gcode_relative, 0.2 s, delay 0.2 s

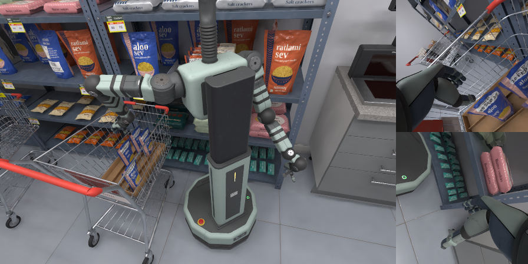R -213 -354 564, -19 -13 -97, 94 -30 -14, 81, tips 13 -10 103, 18 89 104, 3 90 105, -11 90 102. L 435 447 780, 16 6 -99, -73 -66 -16, 38, tips 12 -14 105, 17 -65 105, 3 -64 106, -11 -65 103. Base. Camera -704 392 1631, 69 -28 -67, -44 -90 -8

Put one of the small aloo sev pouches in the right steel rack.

T2 G91 G1 X0.2 Y2.9 Z-13.5 A0.0 B-0.6 C0.2 S37.7
